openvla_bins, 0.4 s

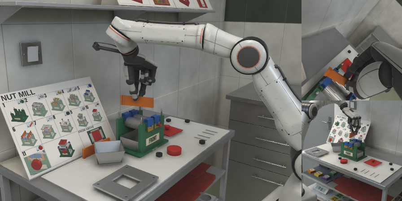R -56 -22 1207, 3 95 30, 40 -28 87, 0, tips 21 55 176, 34 75 178, 9 75 178, -14 60 80, -31 59 72. Base. Camera 530, 2 -96 -27

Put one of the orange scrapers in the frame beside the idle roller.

119 154 111 127 165 138 1 128 128 128 128 128 128 128 128 128 128 128 128 128 128 128 128 128 128
